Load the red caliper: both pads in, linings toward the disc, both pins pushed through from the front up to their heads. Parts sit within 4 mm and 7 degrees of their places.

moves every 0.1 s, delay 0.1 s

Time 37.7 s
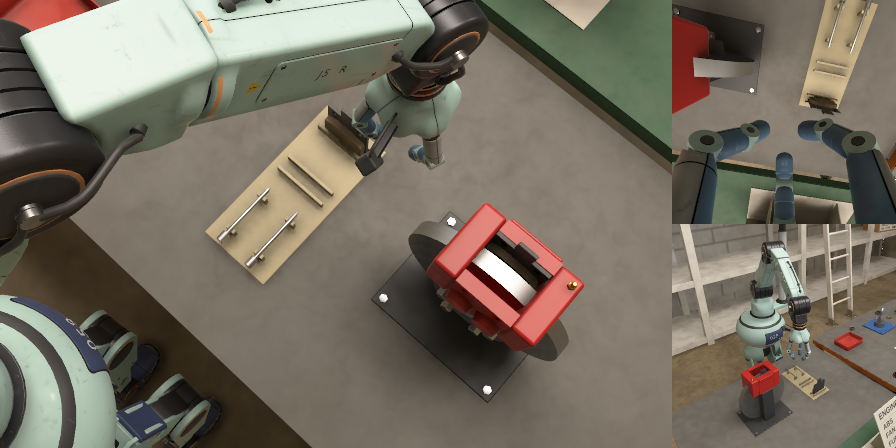C576 R513702329501600499446502584032t500476647i520512646m479512647e445600290

R478529529501467501500
R479530529501468501500
R480535527501471501500
R482542524501474500500
R488544516500482500500
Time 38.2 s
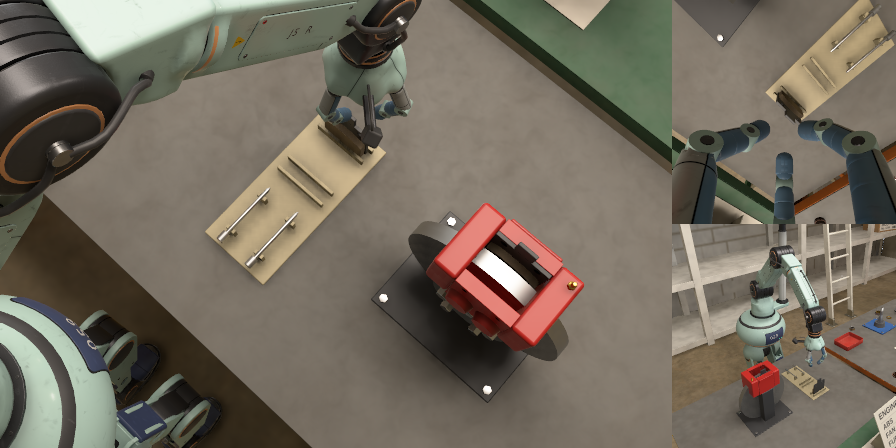C576 R501718345500600500408500539032t500476647i520512646m479512647e445607300

R493541508500490500500
R497532503501496500500
R499521501
R500510500
R500503500
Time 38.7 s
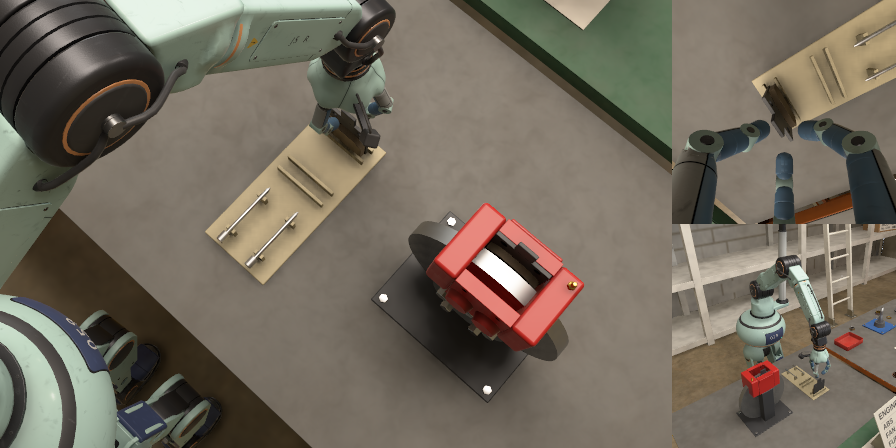C576 R497738350500600500402500521032t500476647i520512646m479512647e449617307

hold
hold
R502505503
R504510505
R505515506
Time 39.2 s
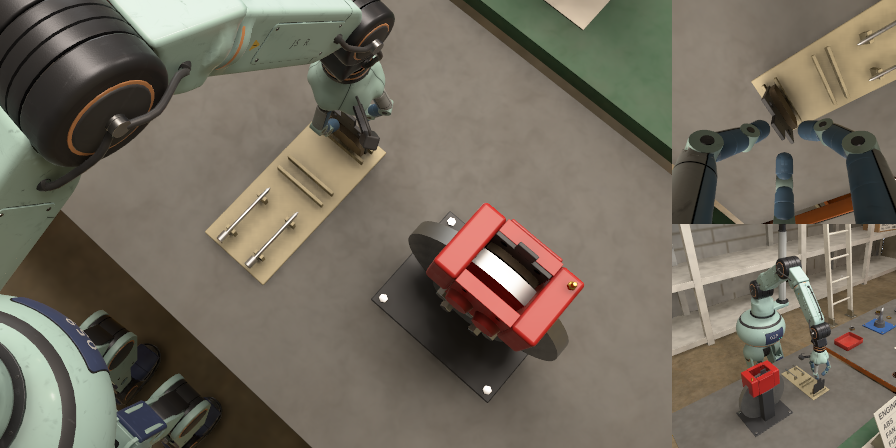C576 R498739350500600500402500521032t500476647i520512646m479512647e450618308

R504515505
R502515502
R501512501
R500507500
hold
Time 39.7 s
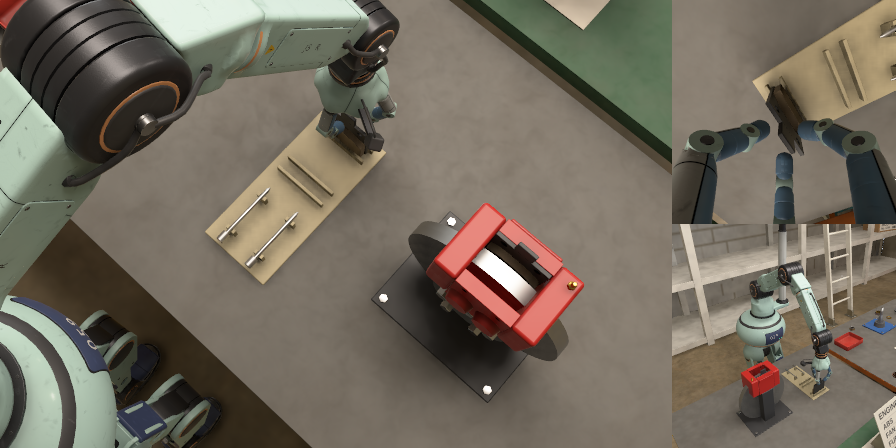C576 R499747352500600500402500521032t500476647i520512646m479512647e452624310

R500501500500499500500
Rt500506500i496497500m504497500
R500500500500500500500
Rt500506500m504497500
Rt500506500i496498500m504497500
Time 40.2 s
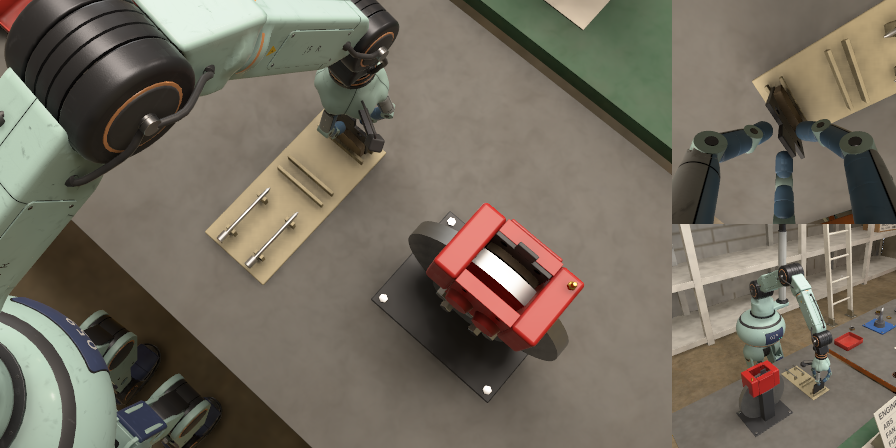C576 R499747352500600500402500521025t500480647i518510646m482511647e452625310

Rt500506500i496498500m504497500
Rt500506500i496498500m505498500
Rt500506500i496497500m505498500
Rt500506500i496497500m505498500
Rt500506500i496497500m505497500
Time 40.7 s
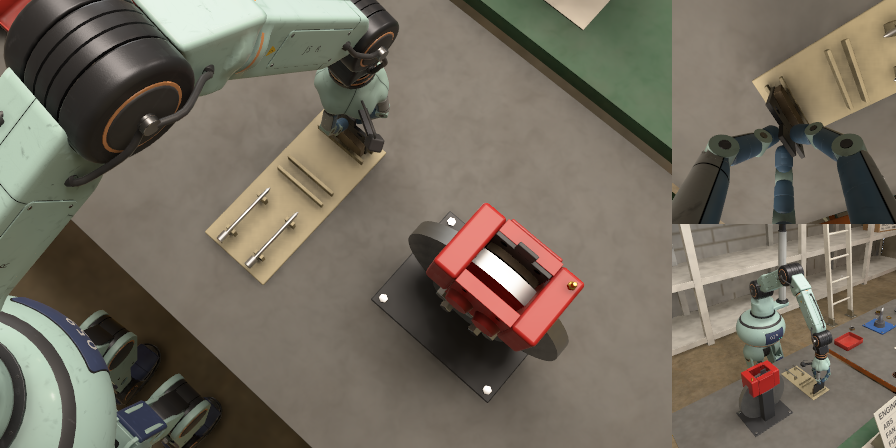C576 R499747352500600500402500521011t500489647i513507647m488507647e452625310

Rt500500499i500500499m505497500
Rm505497500
Rt500504499i497498499m502499499
Rt500516493i482490490m516491489
Rt500527484i469482477m528484475
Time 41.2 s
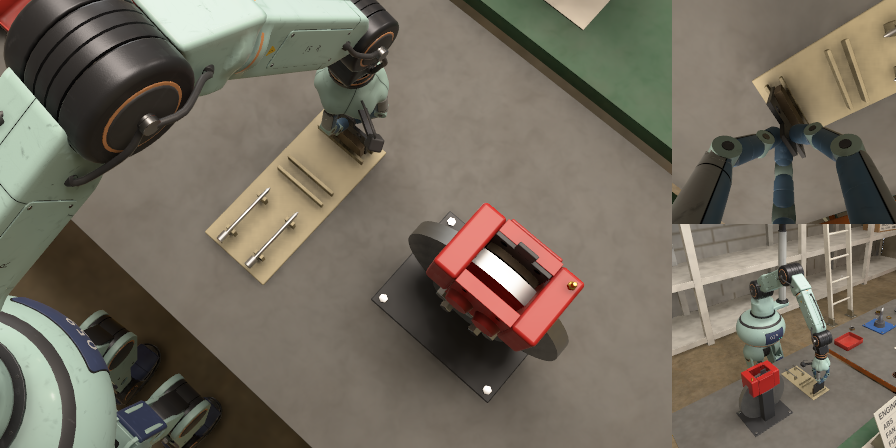C576 R499747352500600500402500521005t500491647i513507647m493504648e452625310

Rt500532475i462478464m535480463
R500499500m534480465
R500495500i464478465
R500489500t500529477
R500480500
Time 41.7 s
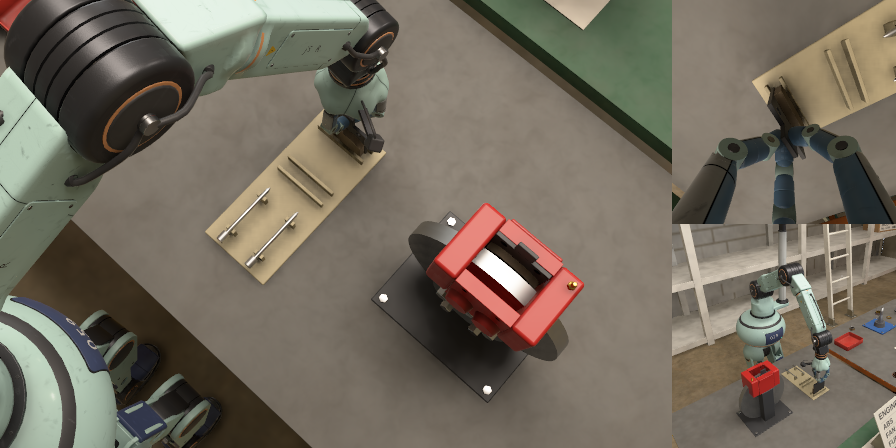C576 R499747352500600500402500521000t500495646i510507646m495503646e452624310

R500471499500502500500
R501463493499510500500
R503460487499518499500
R505462482499526499500
R505466480499531499500
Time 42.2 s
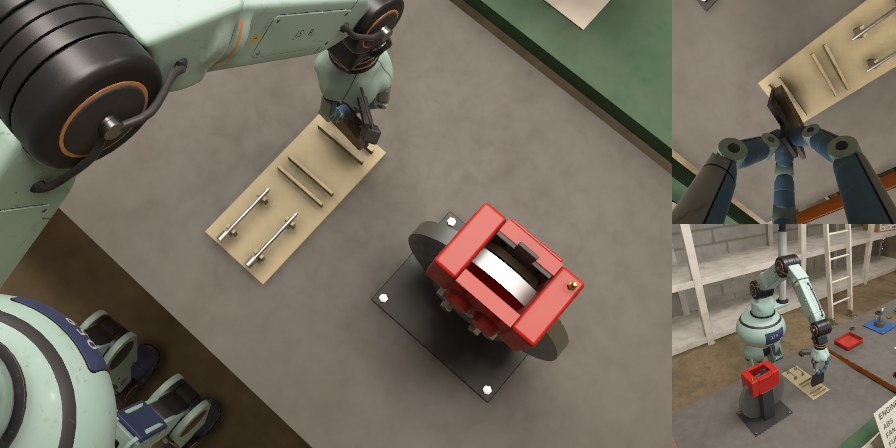C576 R500731349501600500406501535000t500495646i510507646m495503646e448614305

R505469479500532499500
R505470479500532498500
R505470478499533498500
R506469478499533498500
R505469478500533498500
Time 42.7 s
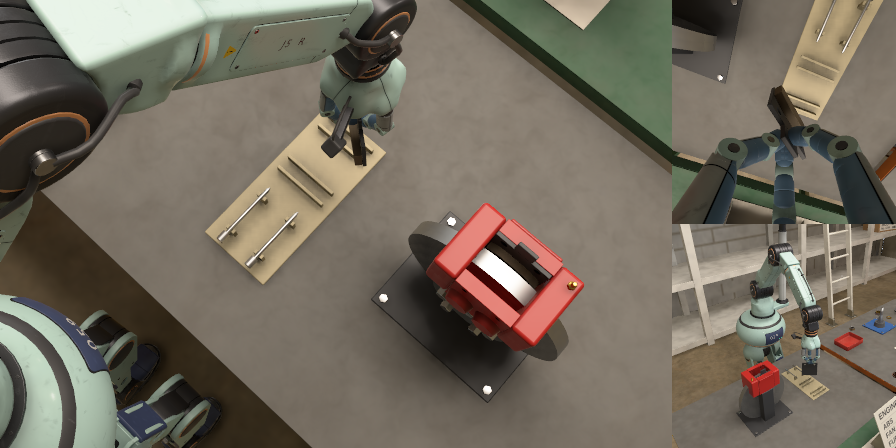C576 R503714338504600498443504582000t500495646i510507646m495503646e443602296

R505469478500533498500
R505470478500533498500
R506470479501533498500
R506470479501532498500
R505470478501532497500
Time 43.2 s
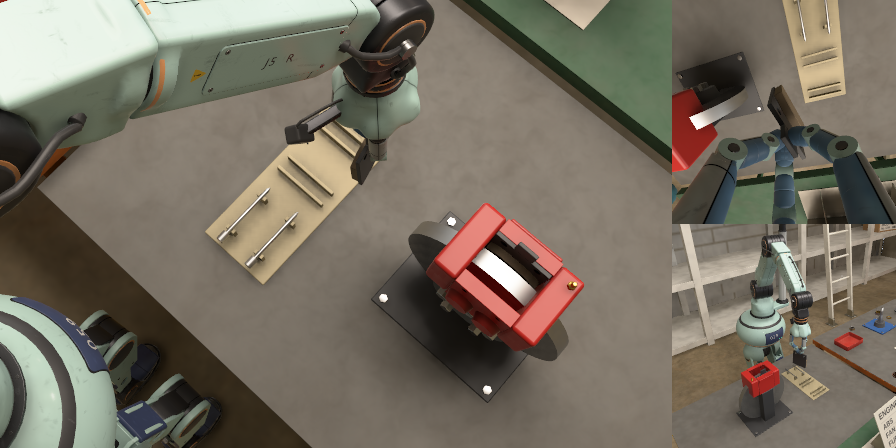C576 R506697326506600496502503600000t500495646i510507646m495503646e438594287

R505470478501533497500
R506471479501532497500
R509473478501532497500
R511475477501533497500
R513478476502533497500
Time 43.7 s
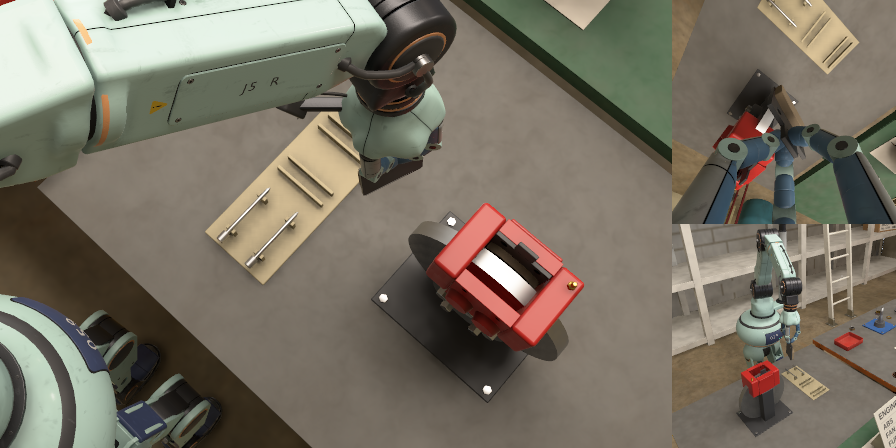C576 R510681313509599494564499577000t500495646i510507646m495503646e432587278

R517481475502532496500
R521486474502532496500
R524490473502532496500
R529494472502533496500
R531497471503531496500
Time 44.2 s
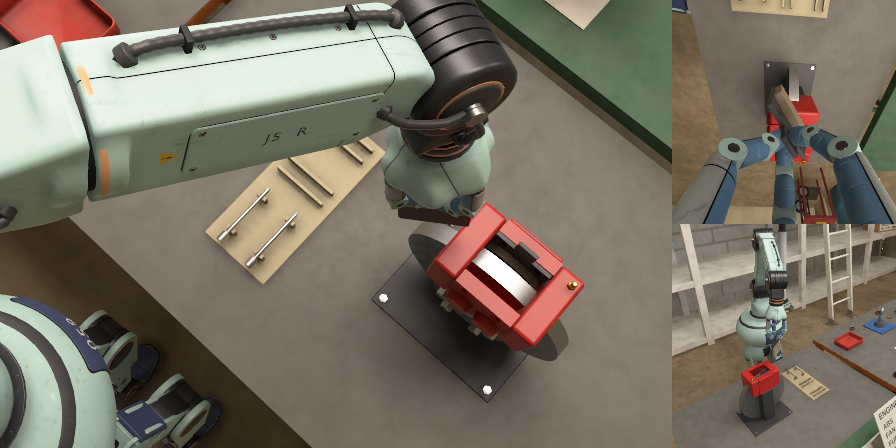C576 R521673298511599492596491525000t500495646i510507646m495503646e437588274

R530503472502526496500
R528506474502521497500
R520509482501512498500
R513509489500505498500
R505505495
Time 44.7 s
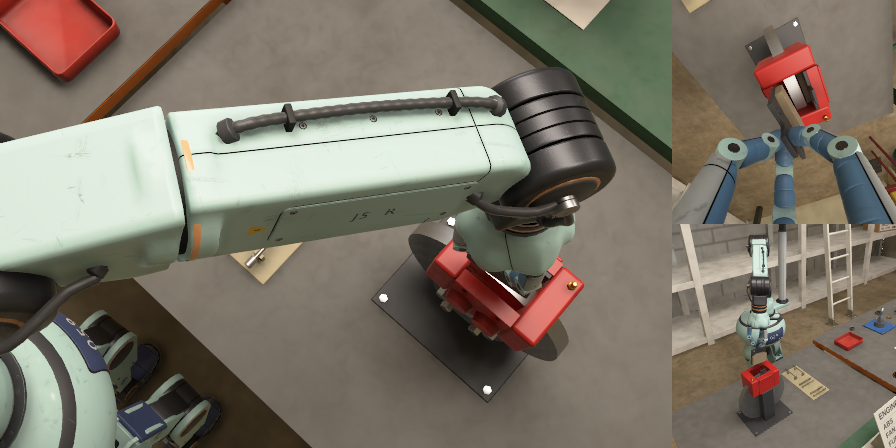C576 R535675286512599491598487487000t500495646i510507646m495503646e445593271

hold
hold
hold
R500503500500503500500
R499506500500505500500
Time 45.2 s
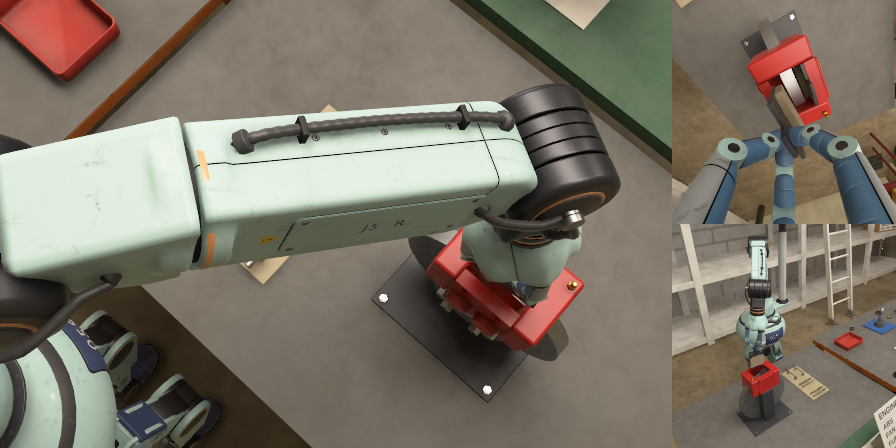C576 R536677285513599491598486486000t500495646i510507646m495503646e446594271

R499507500500504500500
R500508500
R500508500
R499507500
R497506502
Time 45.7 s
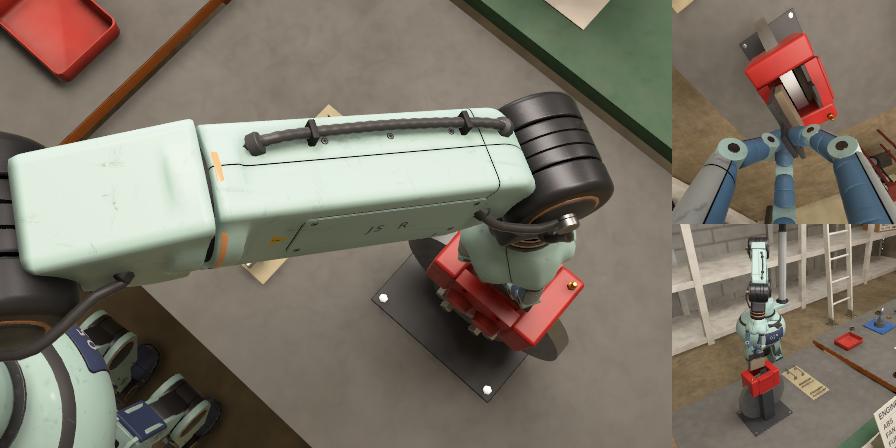C576 R536681284512599490597486481000t500495646i510507646m495503646e447595271

R496506503501500500500
R499509500503500502500
R503512495505500505500
R506514492506500507500
R506513492507500507500
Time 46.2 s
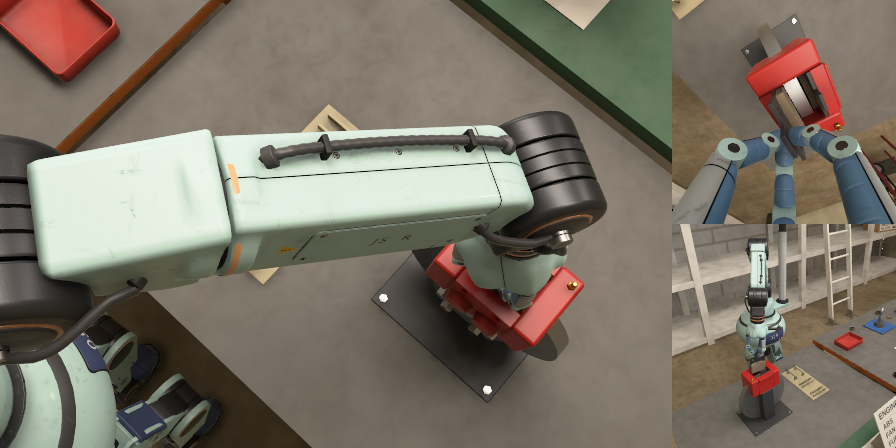C576 R536686284509599494598490480000t500495646i510507646m495503646e449596271

R503507495
R500502498501500501500
R499499500
hold
R500501500
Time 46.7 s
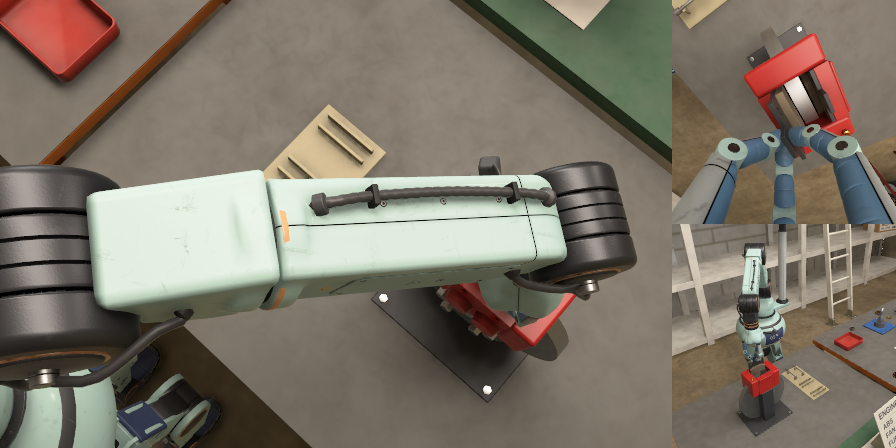C576 R537690282502600500598498480000t500495646i510507646m495503646e454600269

R500507500
R500514500
R500517500
R500517500
R500513500
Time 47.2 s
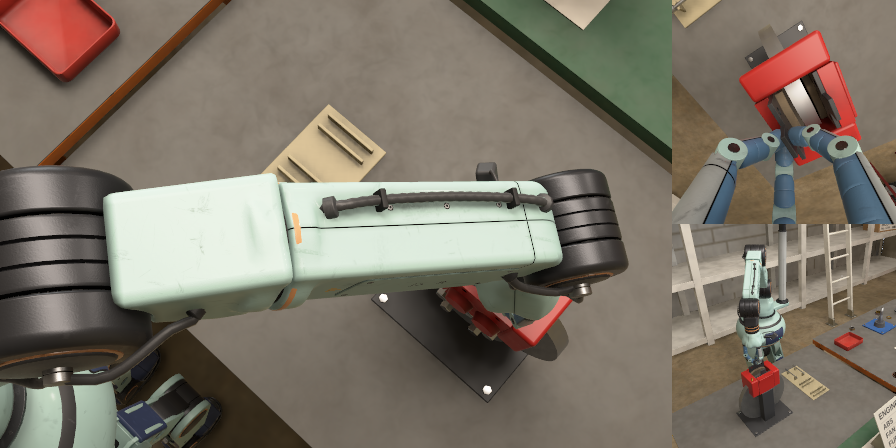C576 R537696282502600500598498480000t500495646i510507646m495503646e456602269

R499509500
R500505500
R500504500t500523484i471482476m527484476
Rt500508496i489493494m510494494
Rt500499500i501500500m499500500
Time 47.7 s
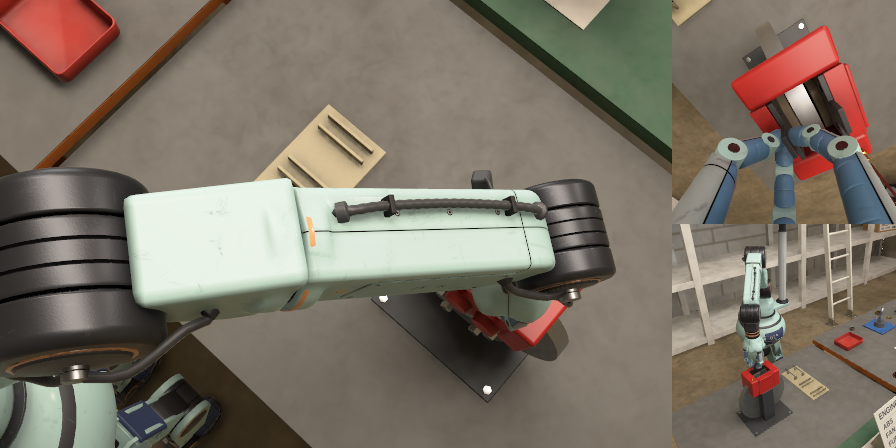C576 R537700282502600500598498480000t500495646i510507646m495503646e457603269

Rt500497500i502501500m498501500
Rt500495500i503502500m496502500
Rt500484500i512506499m488507500
Rt500483500i514507499
Rt500483501i507503500m489506501
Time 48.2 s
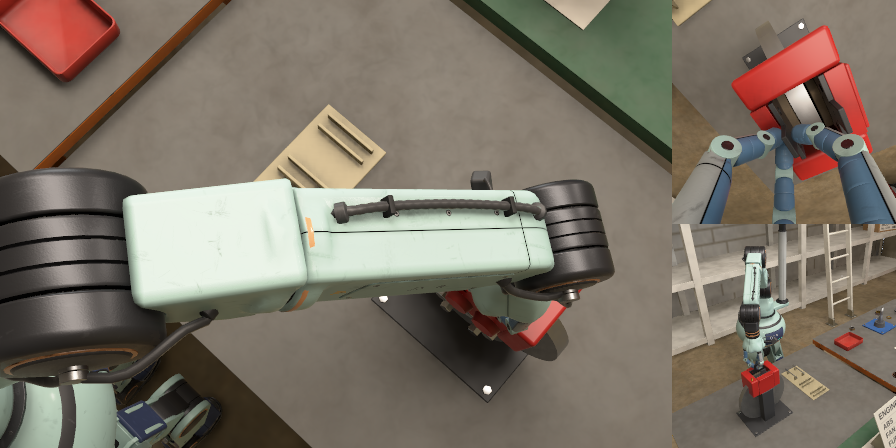C576 R537700282502600500598498480018t500486645i518511646m487508646e457603269

Rt500489501i499499501
Rt500492501i496498500m495502500
Rt500504499i494496497m506496497
Rt500515495i485491491m518489491
Rt500525489i475485483m529484482
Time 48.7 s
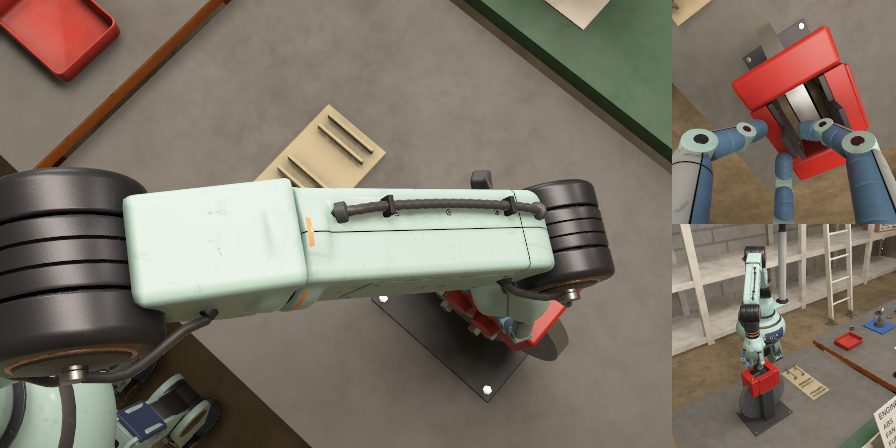C576 R537700282502600500598498480032t500474646i520512646m480511646e457603269

Rt500524487i475485482m527485480
Rt500489506i510506507m485510508
Rt500486507i512508508
Ri514509508m485512508
Ri506504502m493505503
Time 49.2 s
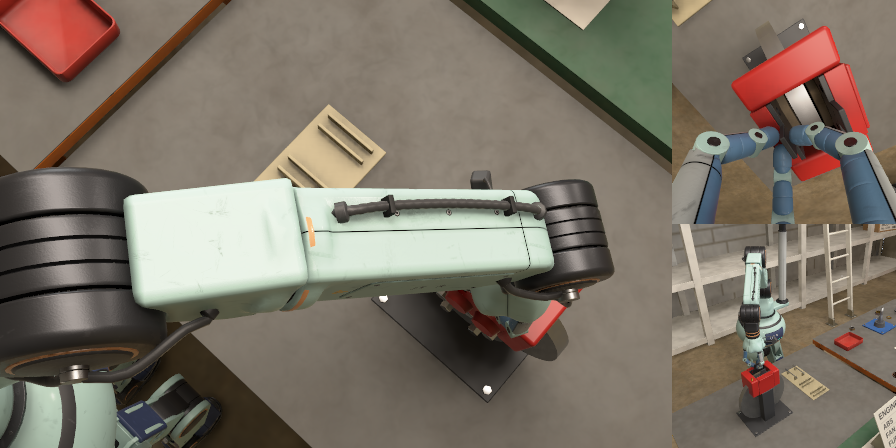C576 R537700282502600500598498480018t500482645i516509645m486507644e457603269

Rt500496501i500500499
R500500500t500498501i496498498m499501500
R500495500
R500488500m501499500
R500480500t500505498i493496497m508495497
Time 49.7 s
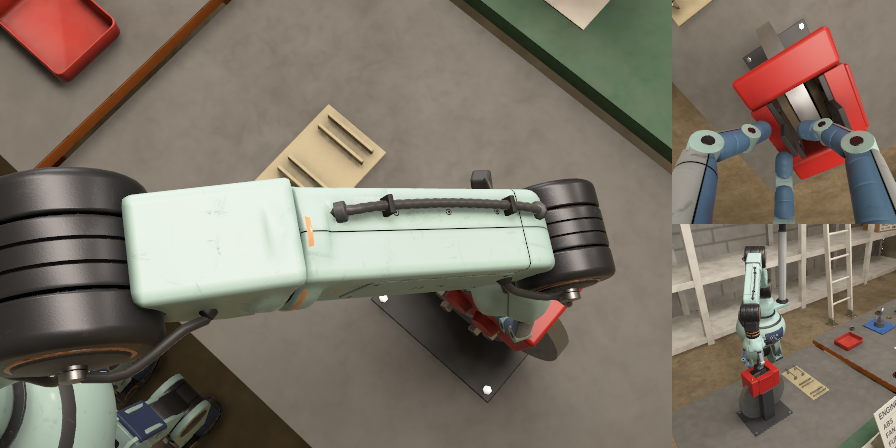C576 R537699282502600500598498480030t500477647i520511647m480512647e456603269

R500476500t500501500i499500500m501499500
R500479500i501501501
R500486500
R500493500
Ri501500500
